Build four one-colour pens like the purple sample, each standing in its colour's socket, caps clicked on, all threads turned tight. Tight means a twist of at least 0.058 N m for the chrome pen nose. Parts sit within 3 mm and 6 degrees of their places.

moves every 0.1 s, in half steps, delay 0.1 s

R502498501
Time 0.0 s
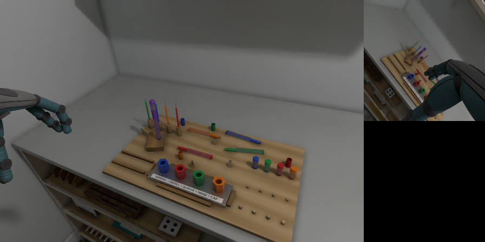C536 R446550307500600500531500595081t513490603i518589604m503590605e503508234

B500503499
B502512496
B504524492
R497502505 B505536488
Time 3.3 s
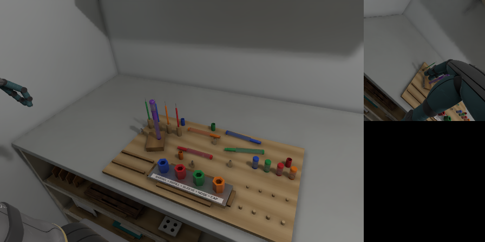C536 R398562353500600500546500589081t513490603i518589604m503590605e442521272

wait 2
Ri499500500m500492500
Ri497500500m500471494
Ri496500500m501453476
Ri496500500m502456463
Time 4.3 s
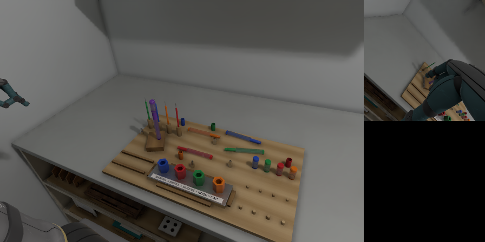C536 R398562353500600500546500589060t513490603i513588604m505537567e442521272

R508500503t500503501i500496501m500500496
R524506508499500498500t500508501i500491498
R547514514498500496500t500511497i500488493
R574528523497500495500t500511493i500490490
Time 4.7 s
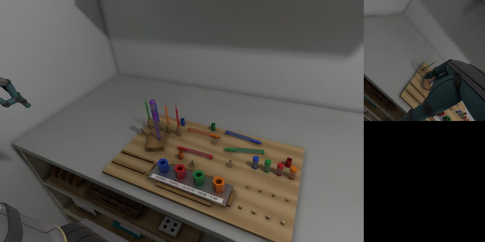C536 R400563354501600500546500589051t513494604i513580606m505537562e442521271

R593540529496500493500t500511488i500491487
R604550533496500491500t500510489i500491492
R606556532496500491500t501512492i501490495
R606558532496500491500t501511496i501490499
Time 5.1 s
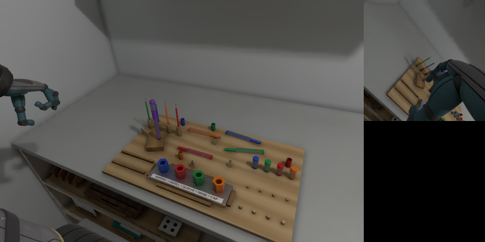C536 R420572360506600497546500589029t513510592i513566592m505537562e444521268

R606558532496500491500t501509498i501495500
R606558534496500491500t500504499i500495500
R606560532496500491500i500497500
R606560532496500491500
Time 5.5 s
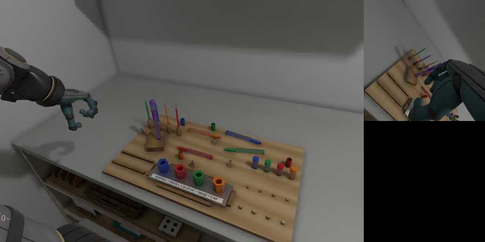C536 R439583366512599493546500589017t514518590i514559592m505537562e445520271

R606562532496500491500t500501500
R604562533496500491500t500504500
R603562531498500492500t500502500i500496499
R603562531497500490500t501500500i500499500
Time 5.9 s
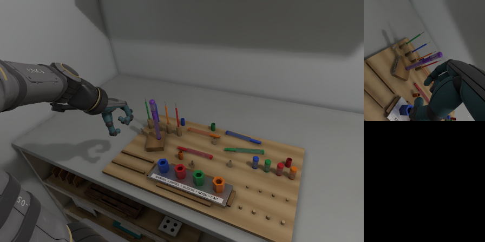C536 R457594371517598490546501589015t514520590i514558592m505537562e448519277

R603562531496500491500t500501499i500498499
R601564532496500491500t500501500i500501500
R601564532496500491500i500501500
R601566532497500490500
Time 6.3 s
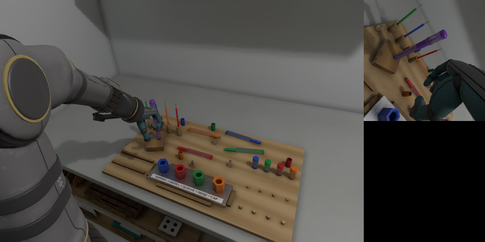C536 R478607378523596487546501589013t514521590i514557591m505536562e461519293

R599566533497500490500
R596566530498500492500
R586560529498500492500
R569552521498500492500
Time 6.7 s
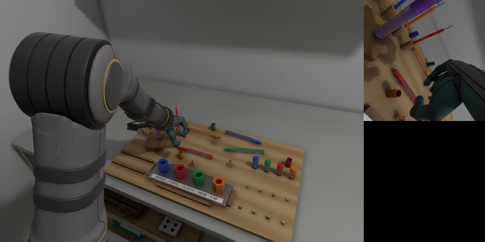C536 R496620383528595485546501589013t514521590i514557591m505536562e474525305

R546538515
R524520508
hold
hold
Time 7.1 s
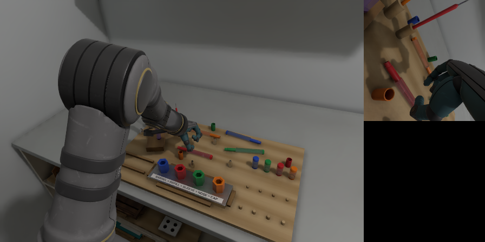C536 R502625385530594484546500589013t514521590i514557591m505536562e478528309

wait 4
R503498501
hold
hold
hold
R496518497
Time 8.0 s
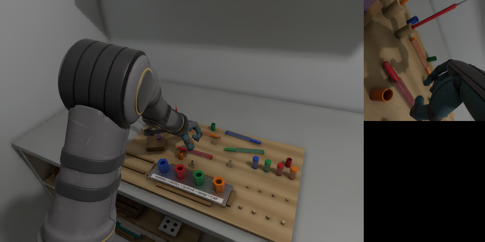C536 R502625385530594484546500589013t514521590i514557591m505536562e478528309

R493538495500498500500
R496550496
R499546498
R502530499
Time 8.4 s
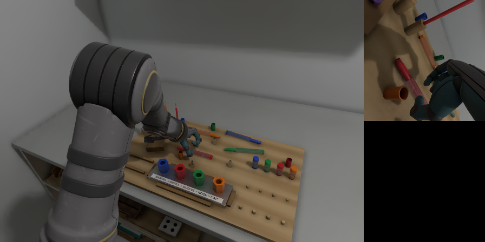C536 R501632385530594484545500589013t514521590i514557591m505536562e479530312

R500512500
hold
hold
Rt501505500i501495500
hold
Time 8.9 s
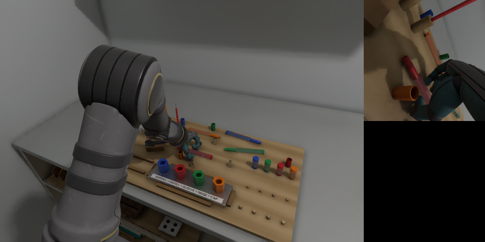C536 R501634385530594485545500589013t514521590i514557591m505536562e480532314

Ri500495500
Ri500495500
Ri500495500
Rt499498500i500499500
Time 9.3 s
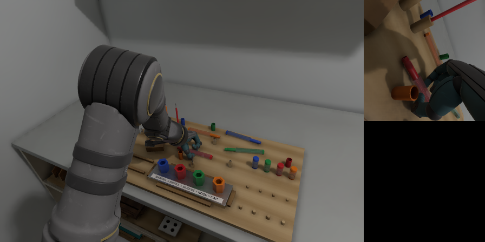C536 R501634385530594485545500589006t515526591i515552592m505536562e480532314

Rt500500499i501498498m500500499
Rt500502498i501498497m500500497
R502492499t501504498i501496498
R502476499t500504499m500500497
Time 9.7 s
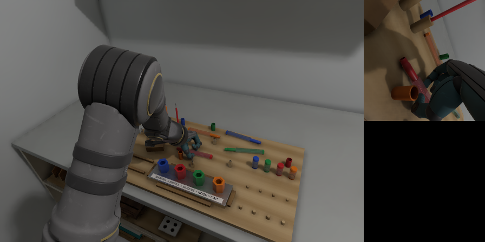C536 R501634385530594484545500589005t515525590i516550590m505536560e480532314

R500464500m500500497
R500458500
R500466500t500504499m500500497
R502480499i500497499
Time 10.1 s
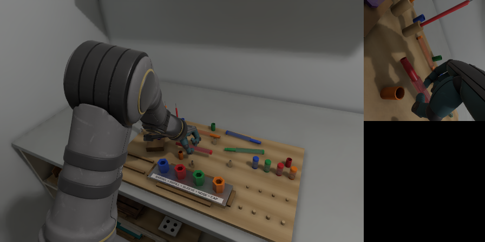C536 R501628385530594485545500589005t514526590i516550591m505537557e478529311

Rt501504498m500500498
hold
Rt501504498i501496499m500501498
hold
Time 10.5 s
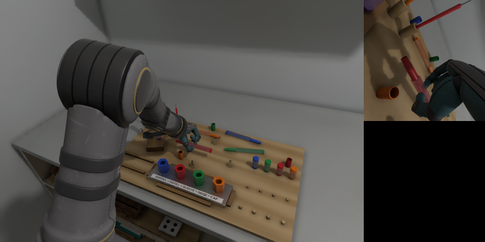C536 R501626385530594485545500589004t515526590i515550591m505537555e477528309

R503494501493500508500
R504486500484500521500
R504478500472502538500e546514488
R504474498461504551500e572532497
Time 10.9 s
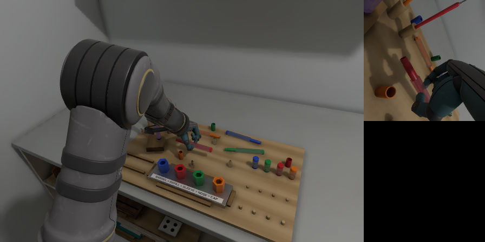C536 R502624384519595476545513588005t515526590i516550592m505538554e480529308

R499468489467506564500
R493462477487510572500
R489456465513514572500
R486456458532518569500
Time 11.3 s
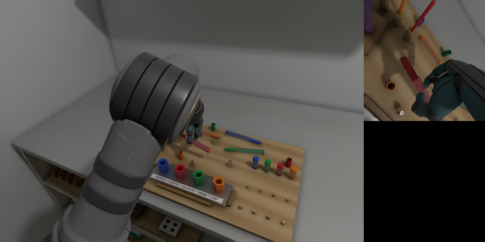C536 R500619381483592464539540583005t515526590i516550592m505538554e491533306

R486460453546518564500e545502379
R484464450553518561500e555522363
R483468448556514559500e566554351
R480472447558510558500e571592348
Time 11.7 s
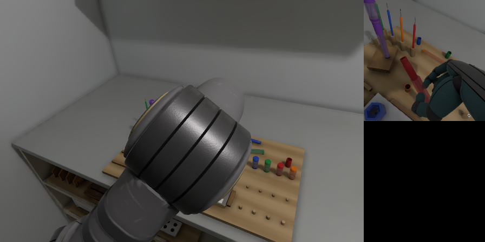C536 R495611374444583494533529590005t515526590i516550592m505538554e500533285

R479478448558506558500
R476482447556502559500
R477490453548498556500
R480500465535496547500
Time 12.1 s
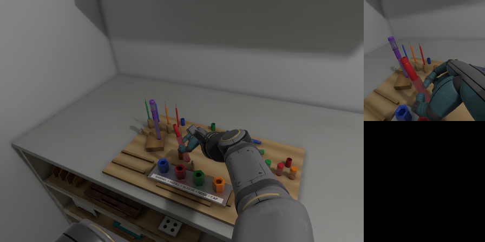C536 R491606365418553522530506595005t515526590i516550592m505538554e512554258

R487508479521496532500
R494506492509498518500
hold
R500500500
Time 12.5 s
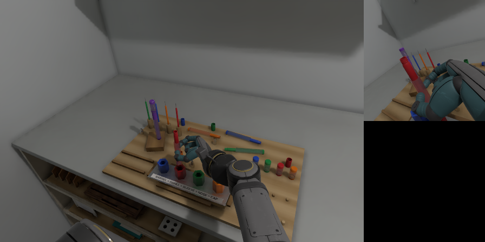C536 R488606361409533526528499596005t515526590i516550592m505538554e514574248

hold
hold
R500506500497512499500
R500512500495522498500
R499516498494524496500
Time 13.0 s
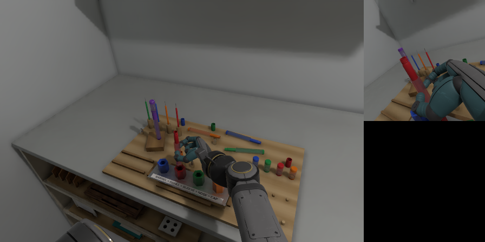C536 R488606361411533530532500595005t515526590i516550592m505538554e514574248

R500518500495516498500
R500518500497508499500
R501520502
R500524500
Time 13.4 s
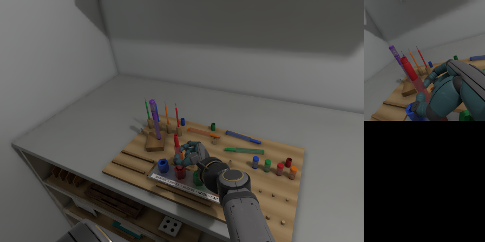C536 R488610361414535537541502591005t515526590i516550592m505538554e511572245

R501530502
R501532502
R501532502
hold
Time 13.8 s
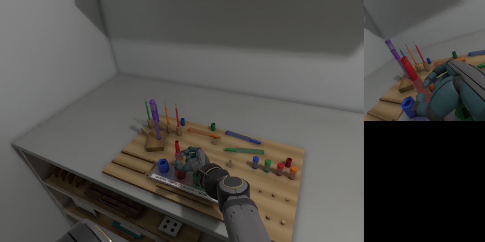C536 R488615361414535537541502591005t515526590i516550592m505538554e512575245

R500508500
R500502500
hold
hold
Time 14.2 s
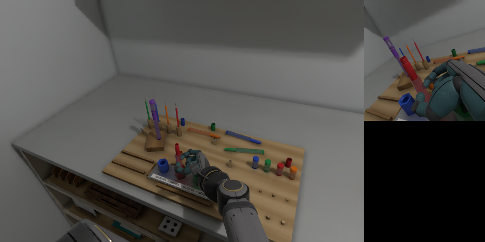C536 R488617361414535537541502591005t515526590i516550592m505538554e513577246

Rt500502500i500498499
R501500502t499500500i500499500
Rt500499500i500501500
Rt500498500i500502500
Rt500497500i500503500
Rt500496501i500503500
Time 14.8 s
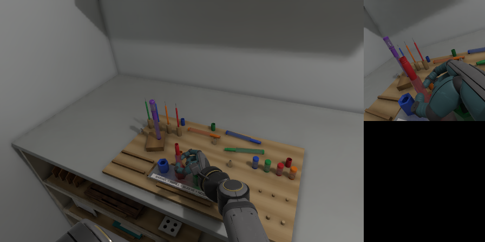C536 R488617361414535537541502591007t515524590i516551592m505538554e513577246

Rt499496500i499506500m500499503
Rt499499500m500499506
Rm500499506
Rm500500505
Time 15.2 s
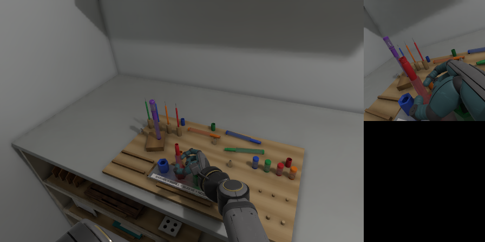C536 R488617361414535537541502591013t515521591i515556592m505537556e513577246

R506494499m500500504
R517484494499500498500
R532478497494498487500
R547480508488496472500
